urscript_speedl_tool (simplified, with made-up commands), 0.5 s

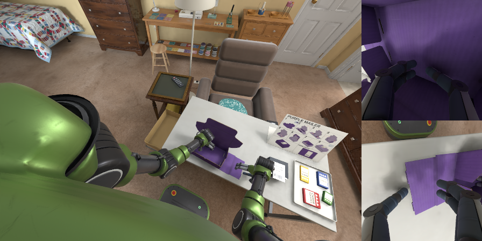R 422 961 206, -39 89 24, -76 -45 46, 58, tips 0 -37 145, 12 38 147, -12 38 147. L 221 968 380, 49 87 -10, -72 46 52, 18, tips 0 16 144, 12 -19 146, -12 -19 147. Base. Camera 1713, 0 84 54, 100 0 0

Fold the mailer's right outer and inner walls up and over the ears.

right: speedl(in_tool([0.000, 0.030, 0.014, 0.00, 0.00, 0.00]), a=5)
right: rq_move(126)
right: set_thumb([0.000, -0.004, 0.002])
right: set_index([0.000, 0.000, 0.000])
right: set_middle([0.000, 0.000, 0.000])
left: speedl(in_tool([0.000, 0.000, 0.000, 0.00, 0.00, 0.00]), a=5)
left: rq_move(145)
left: set_thumb([0.000, 0.000, 0.000])
left: set_index([0.000, 0.000, 0.000])
left: set_middle([0.000, 0.000, 0.000])
set_base([0.000, 0.000, 0.000])
